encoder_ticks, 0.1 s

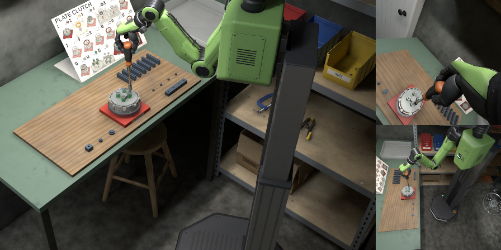R joints 18 9 126 -108 10, 500 -212 1176, -1 -4 -100, 98 -18 0, 23, tips 15 26 124, 24 63 125, 7 65 125, -10 44 55. Torso joints 928. Base. Camera -8 1325 2317, 12 -72 -69, -98 -20 4
2258,2147,3476,820,2159,23,15,26,124,24,63,125,7,65,125,-10,44,55,928,0,0,2048

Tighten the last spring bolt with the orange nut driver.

2259,2143,3474,821,2153,8,16,41,121,22,54,122,7,59,122,-10,44,55,928,0,0,2048
